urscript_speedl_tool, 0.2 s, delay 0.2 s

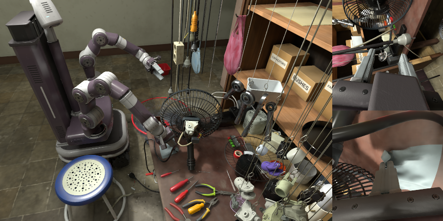R 46 870 754, 52 84 12, -79 54 -29, 2. L -28 675 1164, 63 32 -70, -2 92 40, 50. Camera 915, 0 64 77, 100 0 0

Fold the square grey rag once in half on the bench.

speedl(in_tool([0.000, 0.000, 0.000, 0.00, 0.00, 0.00]), a=5) # right
rq_move(255) # right
speedl(in_tool([0.000, 0.000, 0.000, 0.00, 0.00, 0.00]), a=5) # left
rq_move(120) # left
